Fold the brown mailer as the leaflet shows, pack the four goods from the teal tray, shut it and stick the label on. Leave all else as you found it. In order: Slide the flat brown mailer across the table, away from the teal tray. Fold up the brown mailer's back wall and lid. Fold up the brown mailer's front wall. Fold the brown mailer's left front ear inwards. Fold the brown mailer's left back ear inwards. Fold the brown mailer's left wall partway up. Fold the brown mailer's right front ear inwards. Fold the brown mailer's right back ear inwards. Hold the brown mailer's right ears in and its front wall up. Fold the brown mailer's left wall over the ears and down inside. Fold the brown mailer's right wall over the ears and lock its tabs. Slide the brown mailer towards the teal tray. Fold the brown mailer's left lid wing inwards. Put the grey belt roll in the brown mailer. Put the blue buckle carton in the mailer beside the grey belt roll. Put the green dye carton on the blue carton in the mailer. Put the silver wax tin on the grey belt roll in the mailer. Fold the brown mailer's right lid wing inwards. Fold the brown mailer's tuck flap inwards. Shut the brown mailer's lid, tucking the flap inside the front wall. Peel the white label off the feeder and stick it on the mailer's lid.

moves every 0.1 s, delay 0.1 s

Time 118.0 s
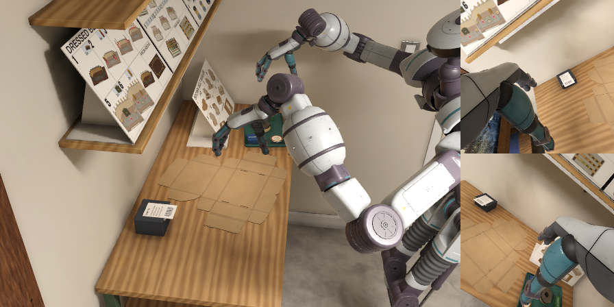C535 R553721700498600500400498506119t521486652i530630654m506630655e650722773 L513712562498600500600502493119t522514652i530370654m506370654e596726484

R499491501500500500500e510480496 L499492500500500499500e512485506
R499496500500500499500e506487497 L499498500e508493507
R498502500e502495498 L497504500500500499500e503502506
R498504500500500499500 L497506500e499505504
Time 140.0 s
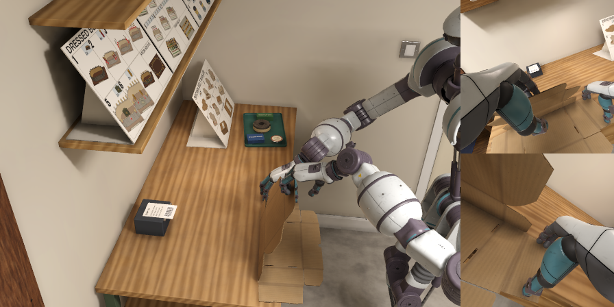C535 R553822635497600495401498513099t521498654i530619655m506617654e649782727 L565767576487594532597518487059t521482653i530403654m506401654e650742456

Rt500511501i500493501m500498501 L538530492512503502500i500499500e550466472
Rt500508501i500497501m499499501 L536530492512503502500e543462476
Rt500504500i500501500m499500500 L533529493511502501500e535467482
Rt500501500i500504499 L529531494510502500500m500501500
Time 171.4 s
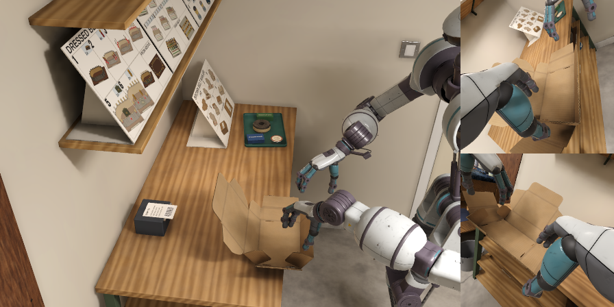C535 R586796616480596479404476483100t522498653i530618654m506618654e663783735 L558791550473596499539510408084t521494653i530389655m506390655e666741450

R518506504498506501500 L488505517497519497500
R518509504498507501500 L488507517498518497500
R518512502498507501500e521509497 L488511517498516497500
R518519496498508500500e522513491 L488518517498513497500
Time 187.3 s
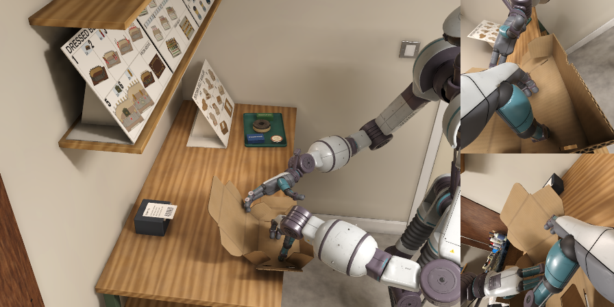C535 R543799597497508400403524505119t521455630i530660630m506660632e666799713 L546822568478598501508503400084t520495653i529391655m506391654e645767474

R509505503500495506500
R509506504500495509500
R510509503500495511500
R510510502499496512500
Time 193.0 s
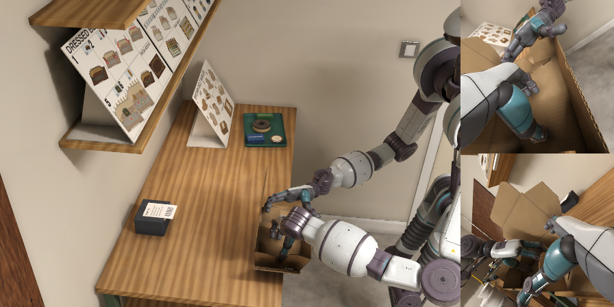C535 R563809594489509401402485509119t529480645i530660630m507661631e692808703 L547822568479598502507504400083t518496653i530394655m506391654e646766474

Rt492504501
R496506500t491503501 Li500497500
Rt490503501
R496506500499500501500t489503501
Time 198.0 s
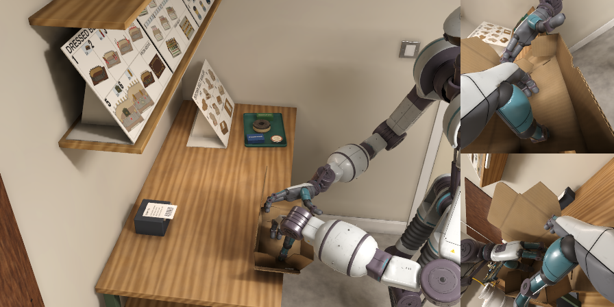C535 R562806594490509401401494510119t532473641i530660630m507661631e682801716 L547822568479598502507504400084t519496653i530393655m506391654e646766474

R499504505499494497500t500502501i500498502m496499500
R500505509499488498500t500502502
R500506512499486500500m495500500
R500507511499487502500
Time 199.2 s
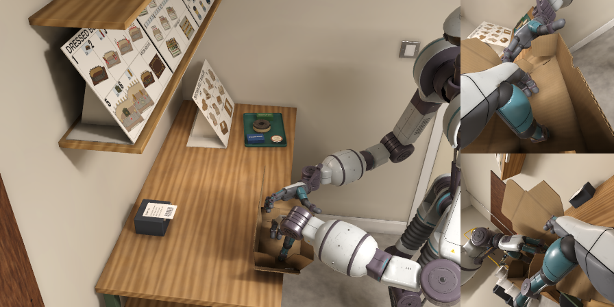C535 R564810599509509401403480490119t532474643i530658632m506662631e688808702 L547822568479598502507504400084t519496653i530393655m506391654e646766474

R499511497499501506500m498499500
R499511494500504506500
R499508492500507503500m498499501
R499505491499511500500
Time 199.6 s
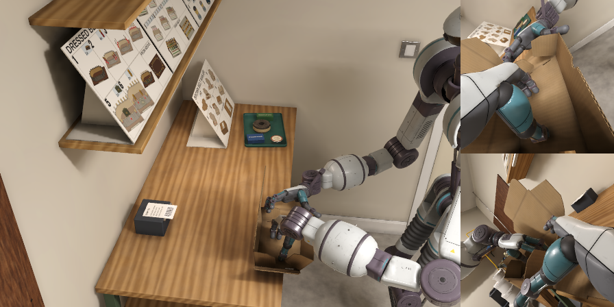C535 R564812598504510401404472493119t532474643i530658632m506662630e691811695 L547822568479598502507504400084t519496653i530393655m506391654e646766474

R499504490499512499500m498498501
R500504492499508499500
Rm498498501
Rt500504501
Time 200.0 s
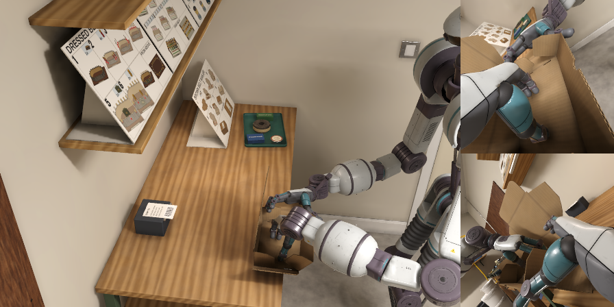C535 R564813596493510401405470504119t532472641i530658632m506661631e698813688 L547822568478598502507504400083t518496653i530394655m506391654e646766474

hold
Rt501506502
R498502495t500506503m498500501
Rt500506503
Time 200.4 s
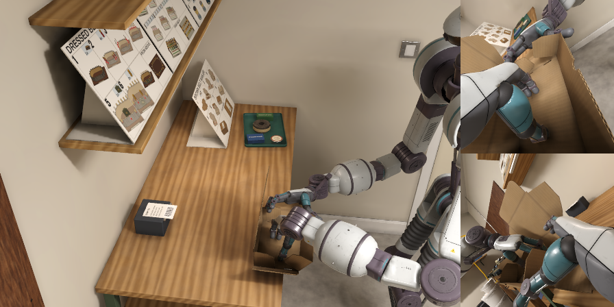C535 R564813596493510401405470504119t532473641i530658632m507661631e698813688 L546822568478598502507504400083t518496653i530394655m506391654e646766474

hold
Rt500505503
Rt500505503m499499500
hold
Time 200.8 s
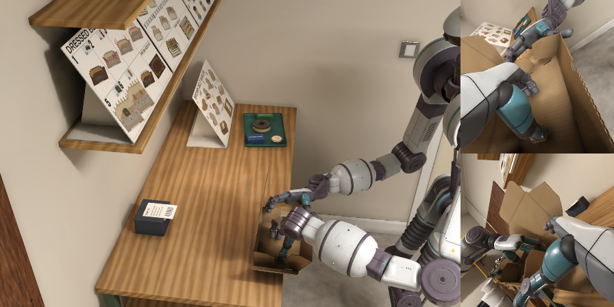C535 R564813596493510401405470504119t533475642i530658632m507661632e697813689 L546822568478598502507504400083t518496653i530394655m506391654e646766474

Rt502495499
Rm498500500
hold
hold
Rt501501501m499499500
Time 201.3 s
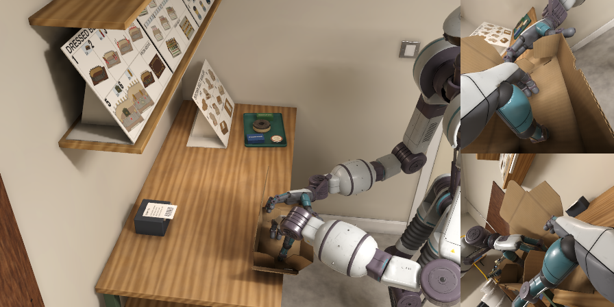C535 R564813595493510401405470504119t533469641i530658632m507661631e698813688 L546822567479598502507504400083t518496653i530394655m506391654e646766474

Rt501500501
hold
hold
hold
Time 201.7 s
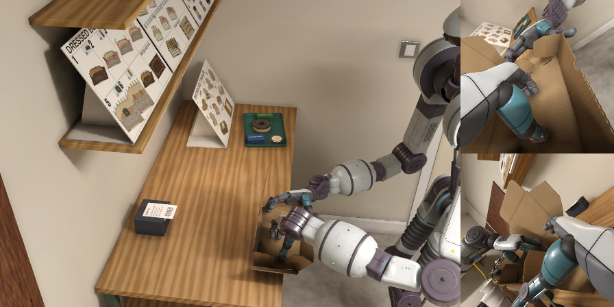C535 R564813595492510401405470504119t533468641i530658632m508661631e698813688 L546822568479598502507504400083t518496653i530394655m506391654e646766474

hold
Rt502503503
Rt503507505
Rt504507504
Rt507505502
Rt505503501m498499500
Rt502502501m497499500
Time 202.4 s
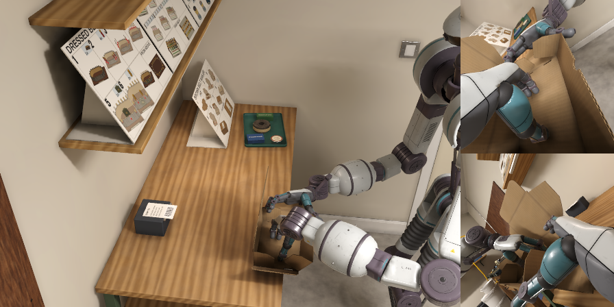C535 R564813595493510401405470504119t535471644i530658632m508661631e698813688 L546822568479598502507504400083t518496653i530394655m506391654e646766474

Rt496502501
hold
Rt497502501
Rt500503502
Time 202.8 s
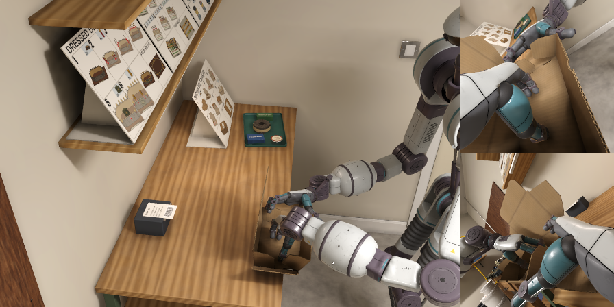C535 R564813594492510401405470505119t534473645i530658632m507661631e698813687 L546822567479598502507504400083t518496653i530394655m506391654e646766474

Rt499504502
Rt500504502
hold
Rt500503502
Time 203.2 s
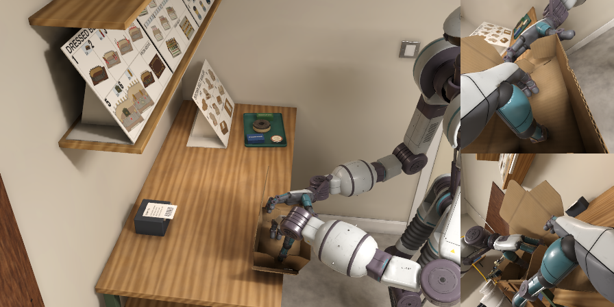C535 R564813594492510401405470505119t534476647i530658632m507661631e698813687 L546822567479598502507504400083t518496653i530394655m506391654e646766474

hold
Rt501503501
hold
hold
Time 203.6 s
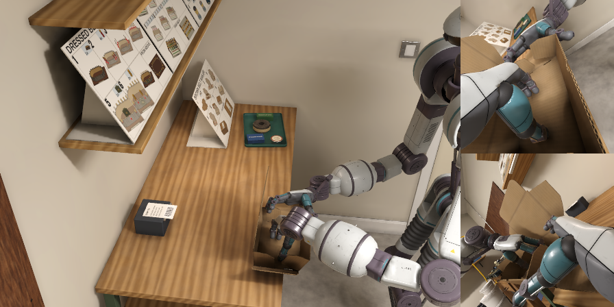C535 R564813594492510401405470505119t534479648i530658632m507661631e698813687 L546822567479598502507504400083t518496653i530394655m506391654e646766474

hold
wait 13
R498502498499505497500t501502501
R498501496499508497500t502503501
R499501495499506497500t502504502
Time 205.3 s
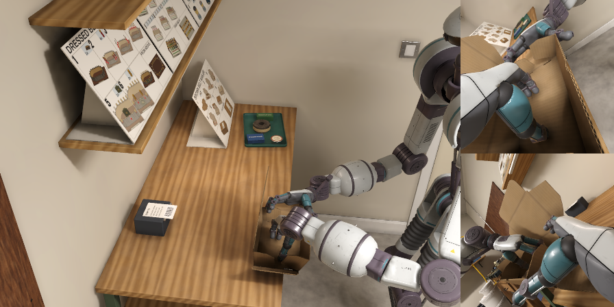C535 R563813594490510401405471507119t535480648i530658632m507661631e699813686 L546822567479598502507504400083t518496653i530394655m506391654e646766474

Rt501504502
R497502500500501498500t500504502
Rt497503501
hold
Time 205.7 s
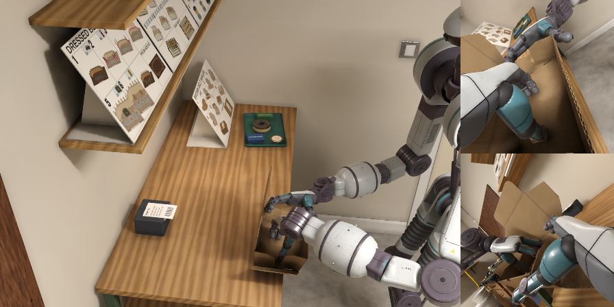C535 R563813593484510402405472512119t536483650i530658632m507660631e701813685 L546822567479598502507504400083t518496653i530394655m506391654e646766474

hold
hold
R498500499499501496500
R498499498498503493500t502501500
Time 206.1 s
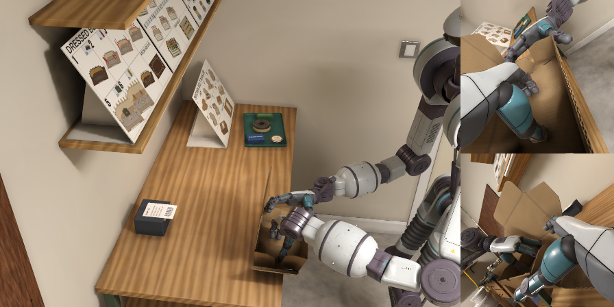C535 R563813593484510402405472513119t534485651i530658632m507660631e701813685 L546822567478598502507504400083t518496653i530394655m506391654e646766474

R498499498t503503501
Rt503504501
Rt503504501
Rt502503501
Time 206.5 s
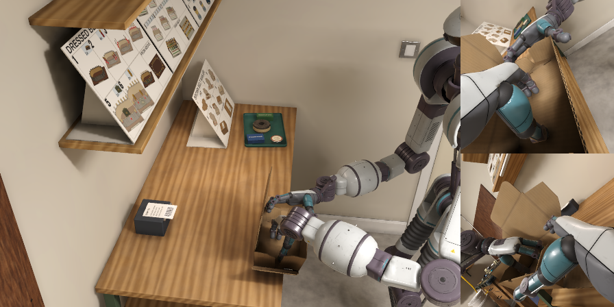C535 R563812593482510402404476515119t535487651i530658632m508660631e701813688 L546822567478598502507504400083t518496653i530394655m506391654e646766474

Rt501503501
hold
hold
hold
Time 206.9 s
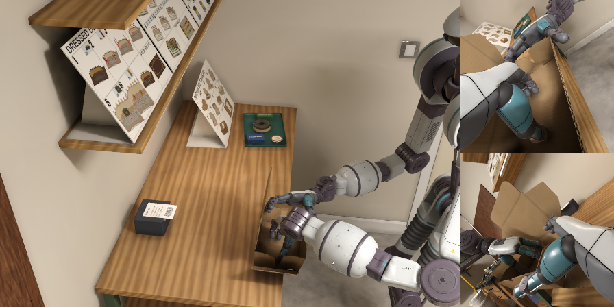C535 R563812593482510402404476515119t536490652i530658632m508660631e701813688 L546822567478598502507504400083t518496653i530394655m506391654e646766474

hold
R498503499499501498500
R498504498499502498500
R498504498499502498500
hold
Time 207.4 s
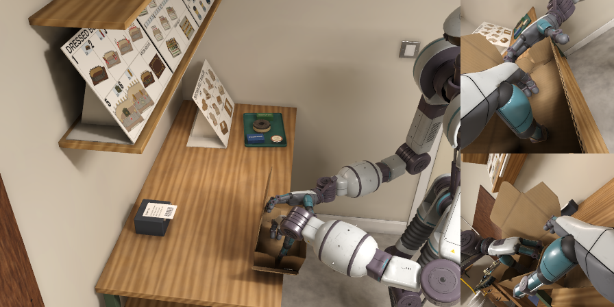C535 R563812592480510402404476517119t537490652i530658632m508660631e701813687 L546822567478598502507504400083t518496653i530394655m506391654e646766474

hold
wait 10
R498504500
R498505500
hold
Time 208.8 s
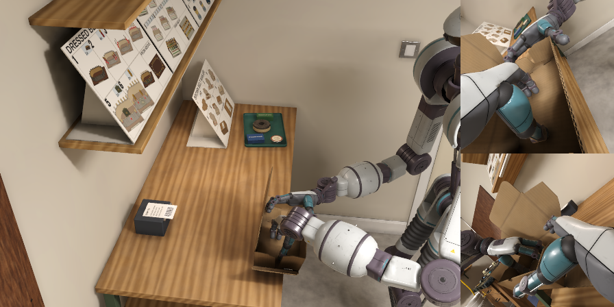C535 R563812592480510403405476518119t537490652i530658632m509660631e702813686 L546822567478598502507504400083t518496653i530394655m506391654e646766474

hold
R498504500t497501500
Rt494503501
Rt493505502
Rt497505502 L500508500
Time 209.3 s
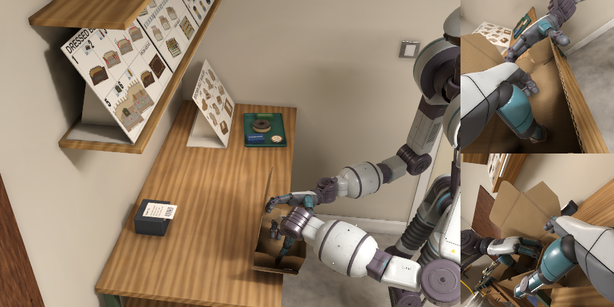C535 R563812592480510403405476518119t533491653i530658632m509660631e702813686 L546822567478598502507504400083t518496653i529394655m506391654e646766474

Rt503504501 L503499500
Rt506503500 L506487500
L507472499
L507461498t501500500i500499500m500499500
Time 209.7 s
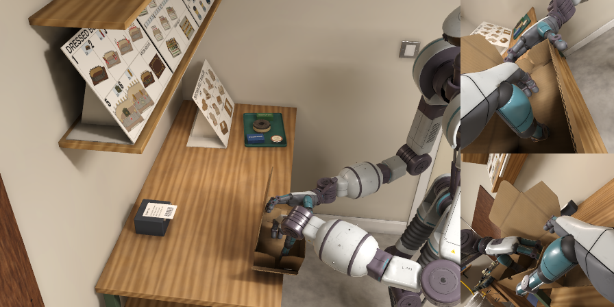C535 R562813592479510403405476518119t534495654i530658632m510660631e702813686 L548820568479598502507503400083t521494653i530391655m506391654e646766473

L509460499
L509462499502500501500
L509469500506501504500
L512479500510502507500
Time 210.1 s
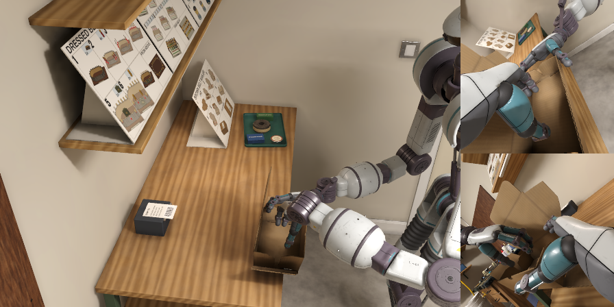C535 R562812592479510403405476518119t537496653i530658632m509660631e702813686 L551804567478597502508504400083t522494653i530390655m506390654e647759468

L514487501513502509500
L515490502514501511500
L515491503514500512500
L515490504514498512500
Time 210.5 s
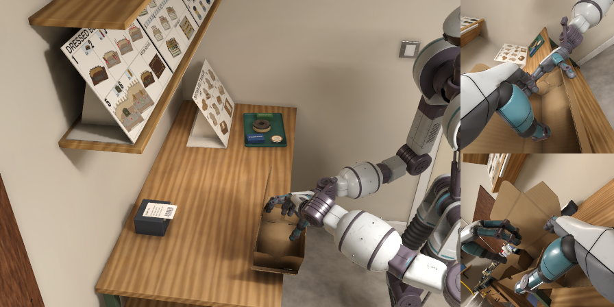C535 R562812592479510403405476518119t537496653i530658632m509660631e702813686 L556796568466592518504520402083t522494653i530390655m506390654e657757461

L516490504514495511500
L516490504514493511500
L515491505513491510500
L513492506513490509500
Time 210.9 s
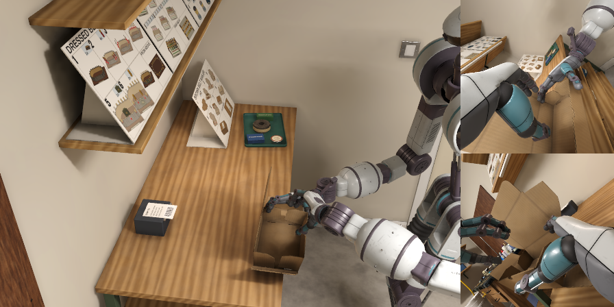C535 R562812592479510403405476518119t537496653i530658632m509660631e702813686 L562790570451581532505539408083t522494653i530390655m506390654e672755456

L509495510512488507500
Rt499502501 L504499513512487506500
Rt499504501 L499501516512486504500
Rt499505501 L498502517511486503500e535560542
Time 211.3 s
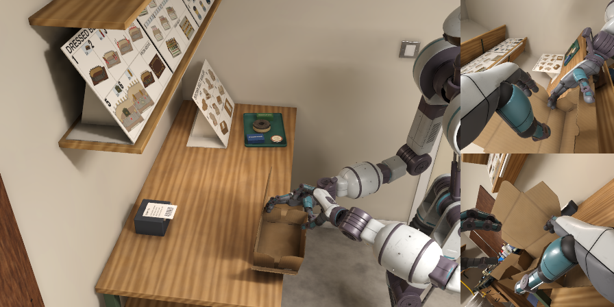C535 R562812592479510403405476518119t536496654i530658632m509660631e702813686 L565787574438570536514555418083t522494653i530390655m506390654e683759456

Rt498505501e497498508 L497502516510485502500e540569557
Rt497504501 L497503514508486501500e540567566
Rt498503501 L496503514507486500500e537562572
L496503514506485499500e534556578
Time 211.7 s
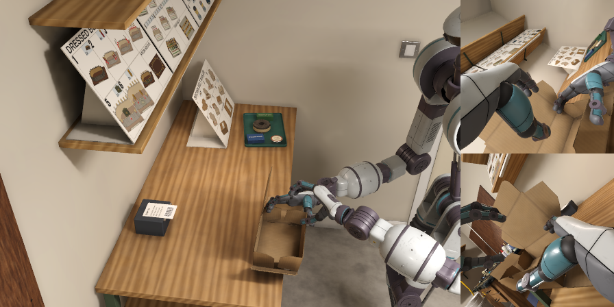C535 R562812592479510403405476518119t534500655i530658632m509660631e702813687 L564787580430563533527567431083t522494653i530390655m506390654e698783476

R499504500499500497500 L496503515506484498500e531550583
L496502516506484497500e527544588
L495502517505484496500e522537592
L494502518504484495500e518530596
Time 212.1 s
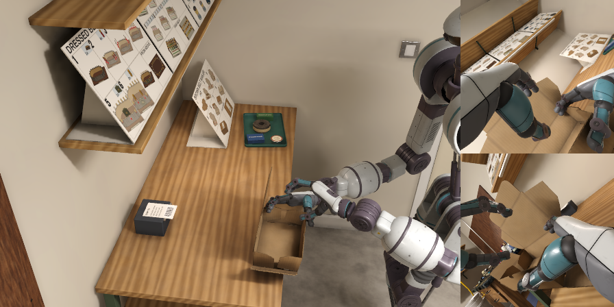C535 R562812592479510403405476518119t533502655i530658632m509660631e702813687 L562787586425562524542572444083t522494653i530390655m506390654e709803507

Rt499501500 L494500518503484495500e513522594
Rt498503501 L496501513502488496500e508512566
Rt497505501
Rt498505501 L499501501
